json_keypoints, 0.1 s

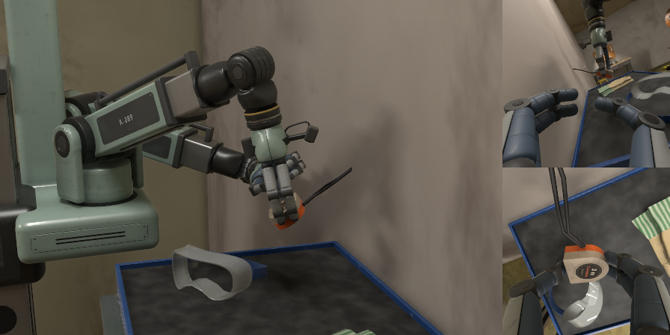R 318 -578 160, 23 -6 -97, -37 -93 -3, 49, tips 0 -33 145, 12 33 146, -12 35 147. L 397 -351 153, -7 -98 18, -88 -3 -48, 21, tips 0 20 130, 12 -18 131, -12 -18 130. Camera -87 -1617 497, 30 92 -23, 95 -32 -1
{"right": {"points": [290.3, -571.1, 276.4, 330.4, -545.6, 160.9, 305.1, -610.1, 158.7], "thumb": [0.0, -32.6, 144.7], "index": [11.5, 33.1, 146.4], "middle": [-11.5, 34.5, 146.6]}, "left": {"points": [406.0, -233.2, 131.3, 379.6, -351.3, 143.7, 415.3, -350.3, 163.1], "thumb": [0.0, 19.6, 130.1], "index": [11.5, -18.4, 130.6], "middle": [-11.5, -18.1, 130.3]}}

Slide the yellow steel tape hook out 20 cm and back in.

{"right": {"points": [305.2, -575.8, 268.6, 334.4, -561.5, 149.9, 323.7, -614.8, 153.4], "thumb": [0.0, -5.6, 135.7], "index": [11.5, 12.0, 141.3], "middle": [-11.5, 11.4, 140.6]}, "left": {"points": [405.9, -233.1, 131.1, 379.4, -351.2, 143.7, 415.3, -350.2, 163.2], "thumb": [0.0, 20.2, 129.7], "index": [11.5, -18.8, 130.7], "middle": [-11.5, -17.5, 130.3]}}
